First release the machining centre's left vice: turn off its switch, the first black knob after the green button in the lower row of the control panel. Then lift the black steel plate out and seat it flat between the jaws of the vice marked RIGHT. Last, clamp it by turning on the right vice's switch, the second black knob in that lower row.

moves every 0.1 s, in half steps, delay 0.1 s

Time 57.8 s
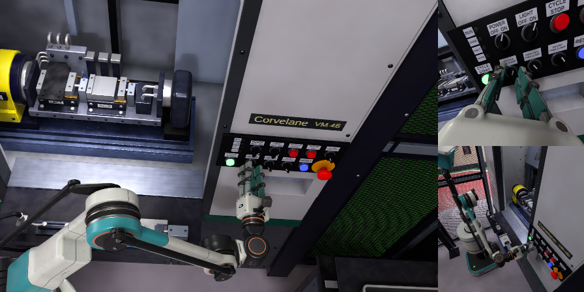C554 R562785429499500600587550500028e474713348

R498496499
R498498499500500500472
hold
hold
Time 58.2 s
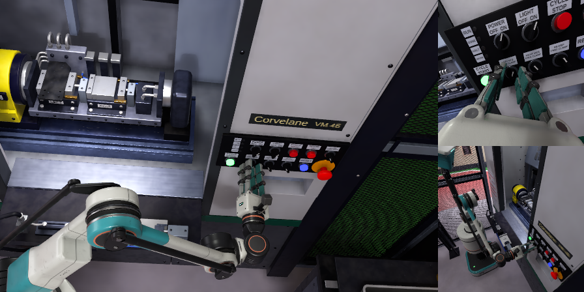C554 R562785430499500600587550500026e474713349

R497496496
hold
hold
R496494495501500494500
R496494495501500464500
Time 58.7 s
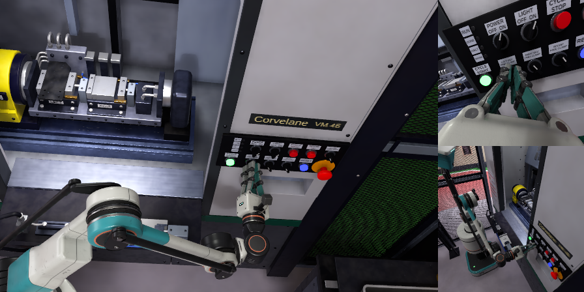C554 R562785430500500600587549500007e474713349

R496494495500498432500
R496494495501498410500
R496494495501500398500
R496494495500500402500
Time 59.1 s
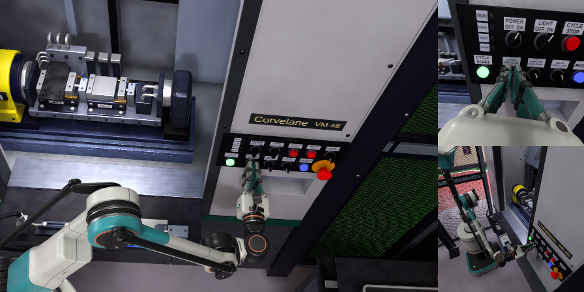C554 R562785430500500600600498500007e474713349

R496494495500498416521
R497494496500498450500
hold
hold
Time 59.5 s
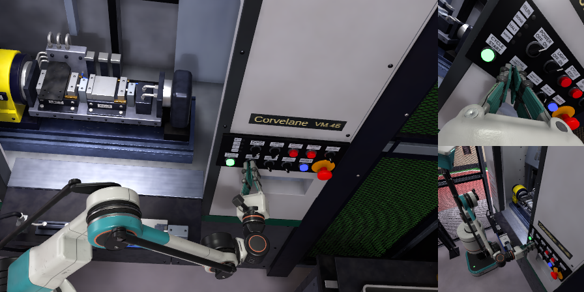C554 R562785430499500600587450501018e474713349

hold
hold
hold
hold
R497496480
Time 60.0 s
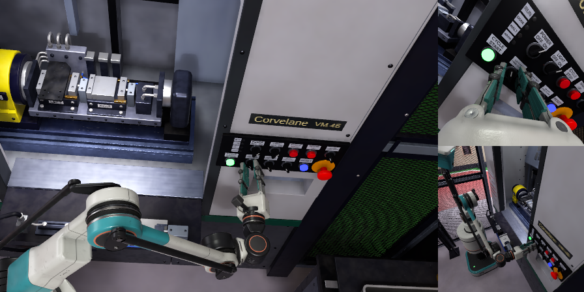C554 R562785430499500600587450501028e474713349

R494496460
R487498448499500502500
R474500447498498508500
R441502461492496519500
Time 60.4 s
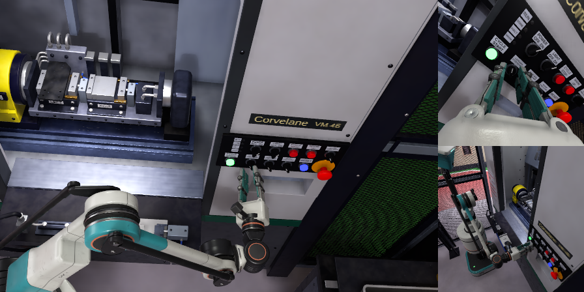C554 R561785423499501600587451501028e474712346

R411504479487494527500
R395504496487492532500
R395506505486490534500
R399506511486490534500
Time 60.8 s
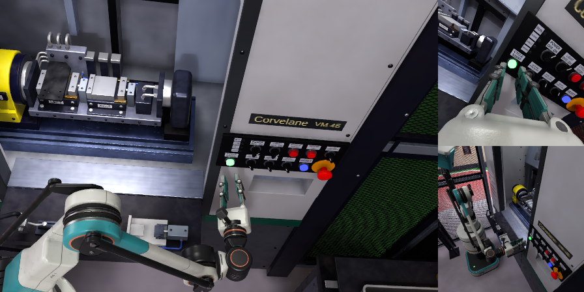C554 R544786418494507600595468508028e464705343

R398506516486490534500
R402508522485490533500
R405508528485490533500
R408510536486490534500
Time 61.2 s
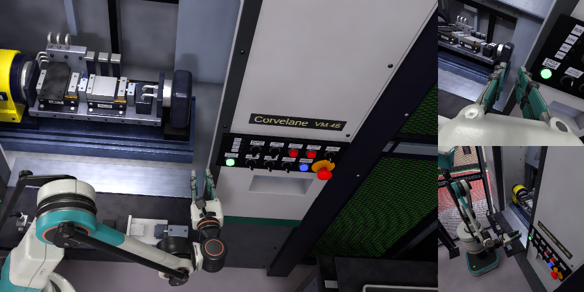C554 R522788421485516598599495516028e453700344

R408510539486492534500
R411510543486492534500
R412510545486490534500
R414512549487490532500
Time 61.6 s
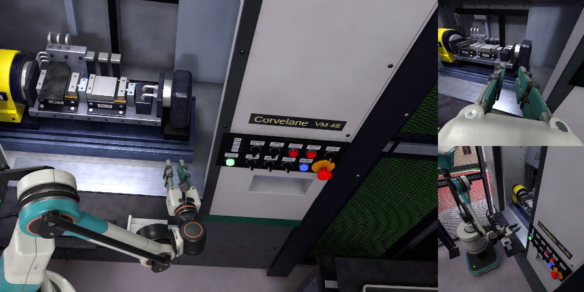C554 R502791431474521594595523521028e445697347

R413512551487492532500
R413510551485492533500
R414510554485490533500
R416512555486492534500
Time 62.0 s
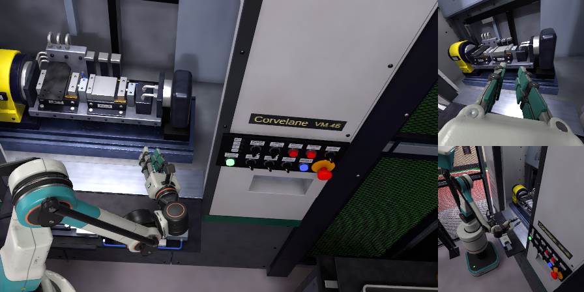C554 R483795442463523590585548523028e442696352

R417514557486492534500
R418512558487492532500
R418512558487492532500
R417512557486492534500
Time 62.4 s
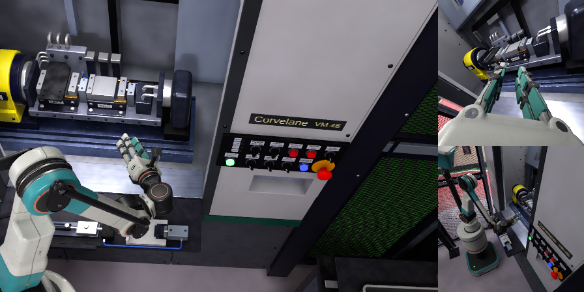C554 R462798457451521584566572520028e442699362

R418512560488490535500
R419512561488490535500
R418512560486492534500
R418512558487492532500
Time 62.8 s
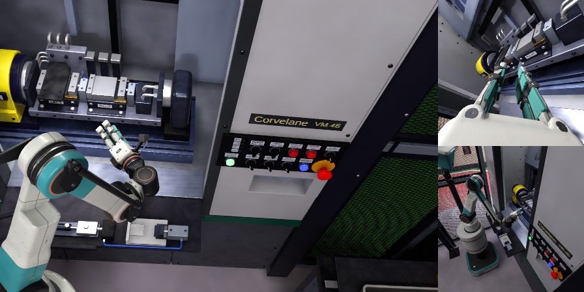C554 R446801469441516579546587517028e443702372

R418510558487492532500
R418512560486492534500
R420512559486492534500
R430510553488492530500
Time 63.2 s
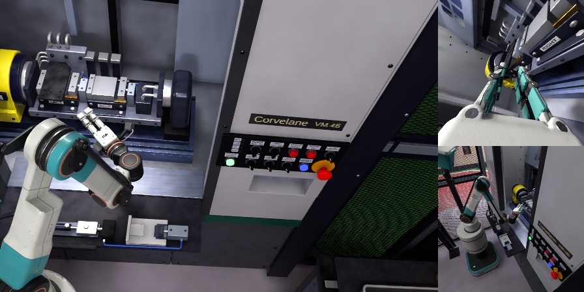C554 R428805482434509574522597508028e440708385

R440508543491494525500
R456506531493496517500
R470502522496496512500
R485500510498498508500
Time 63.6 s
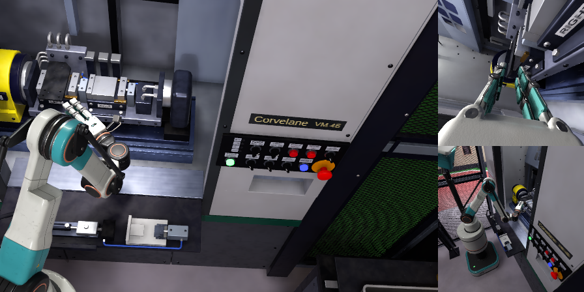C554 R415807492429502571503600501028e437714396

hold
hold
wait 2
R498498499
R496498500
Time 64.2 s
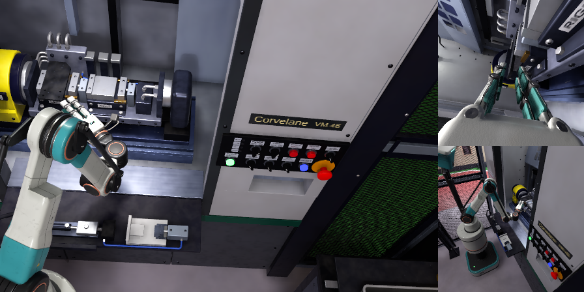C554 R413807494429500570500600500028e437716398

R480498503
R464498508
R446498516
R438498523
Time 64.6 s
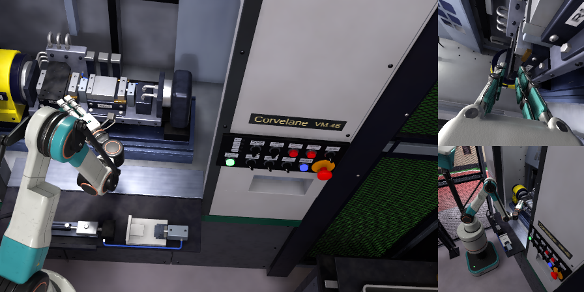C554 R409808495429500570500600500028e434716399

R448498524
R466498520
R480496516
R487496511
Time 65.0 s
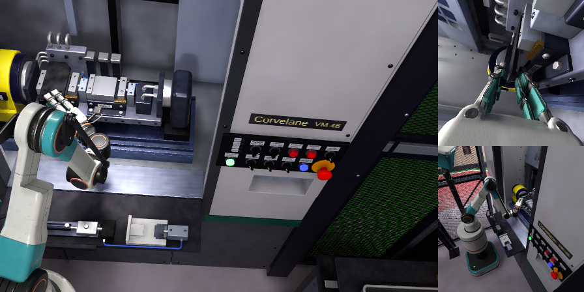C554 R397808501429500570500600500028e428716402

R493498505
hold
hold
R501496498500500500472
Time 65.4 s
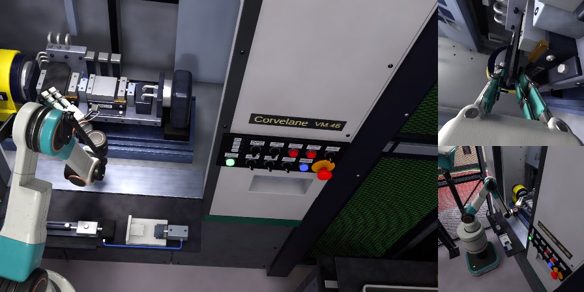C554 R396808502429500570500600500028e427717403

hold
hold
hold
hold
hold
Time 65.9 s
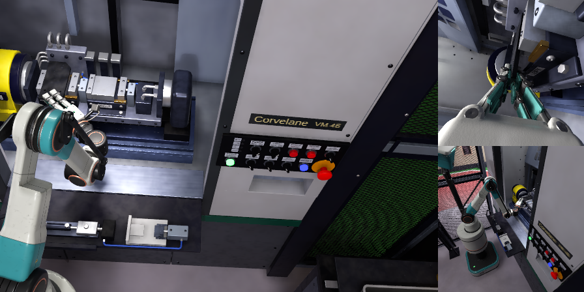C554 R396808502429500570500600500008e427717402

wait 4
R502496496
hold
R504496497
hold
R502496496
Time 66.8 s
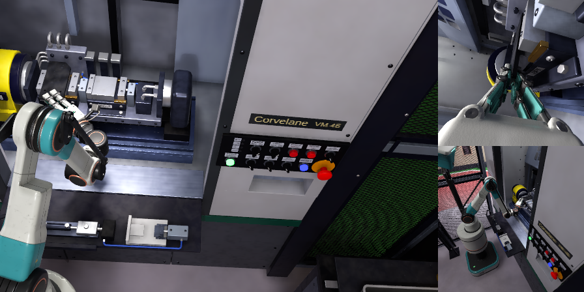C554 R396808502428500570500600500008e427717402

hold
R502488496
R504480497
R506472497
R511466497
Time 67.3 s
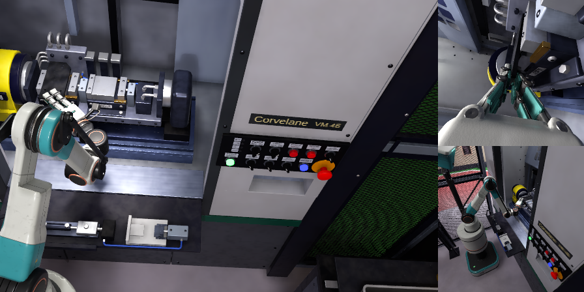C554 R396806502429501570500600498008e427715400

R526468498
R546470500
R568476500
R584484500
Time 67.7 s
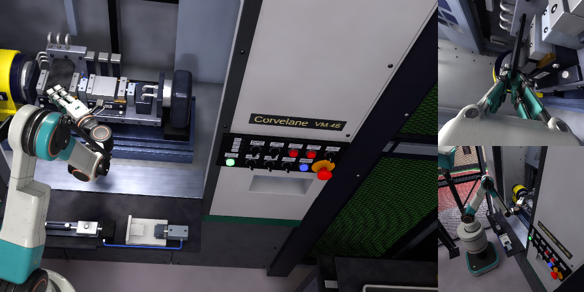C554 R404800502428502570500600497008e430711395

R596492499
R598494500
R593496500
R586500501
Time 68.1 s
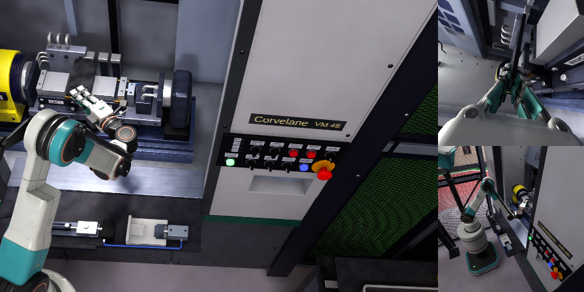C554 R425800502428502570500600498008e440714394

R568504500
R548506499
R526508498
R512508499
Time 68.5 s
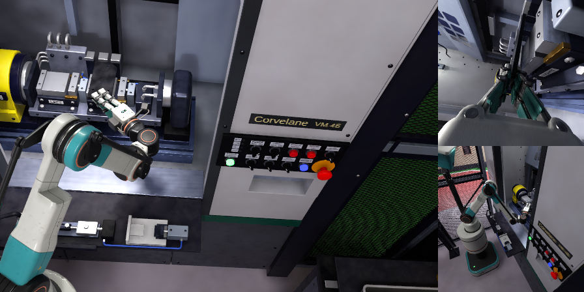C554 R438801503429502570500600498008e446716395

R503502499
R499496497507500499500
R497494496
R498494499509500500500
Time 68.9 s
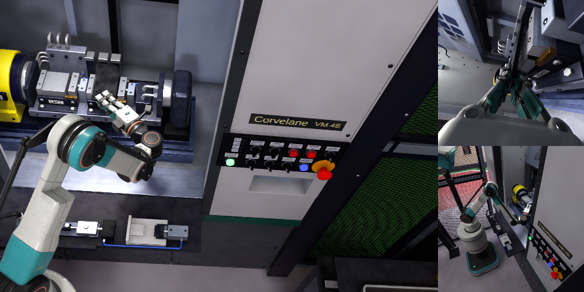C554 R440803503429501570500600498008e447718396

R498494499
hold
hold
hold
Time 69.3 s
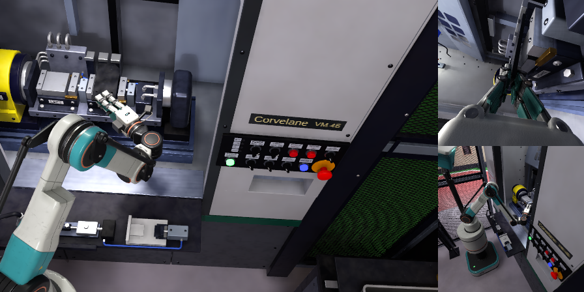C554 R440804503429500570500600500008e448719396

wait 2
R496492498
hold
R496494498
R496494498506500501500
hold
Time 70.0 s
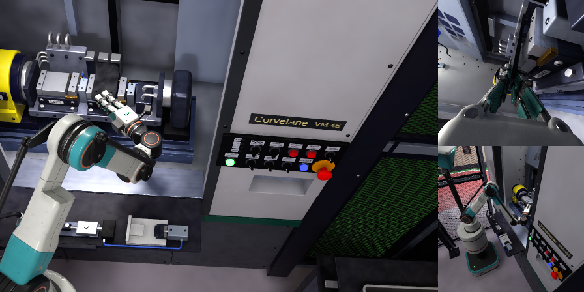C554 R440803503429500570500600500008e447719396

R499498497
R497508496
R497512496
R497510496
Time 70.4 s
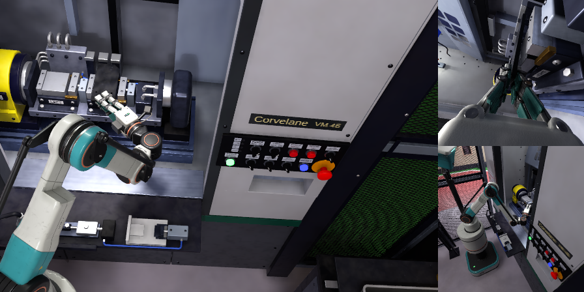C554 R439805503429500570500600500008e448720398

R499506497
R499502497
R498500499
hold
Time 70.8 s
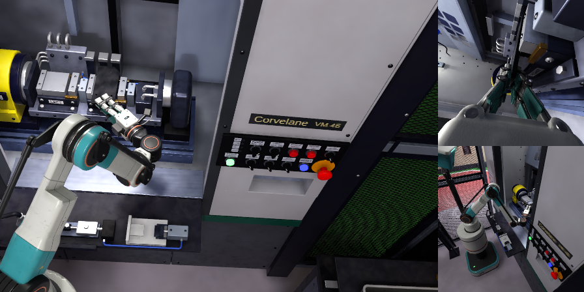C554 R439808502429499570500600501008e449722399

hold
hold
R498498499496500498520
hold
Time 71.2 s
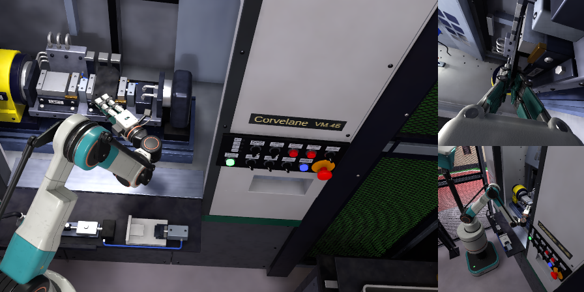C554 R439808502429499570499600501008e449722399

hold
hold
hold
hold
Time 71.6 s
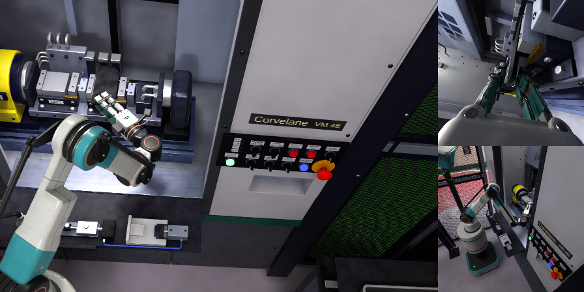C554 R439808503429500570500600500028e449722399

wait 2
R510496481500504500500
R523496465500508500500
R536496451500510500500
R541496445501510498500
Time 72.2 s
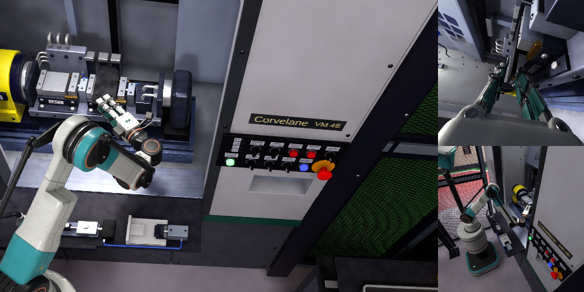C554 R443808498432500573500600500028e451720396

R552492433505510491500
R561488426508510481500
R564482423510510473500
R562480427511508467500
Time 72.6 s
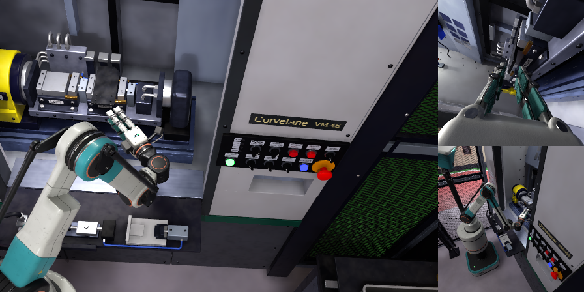C554 R454807485437502578507600503028e454716388

R559478429512504465500
R558478431512504465500
R558480431512506465500
R558478431512504465500
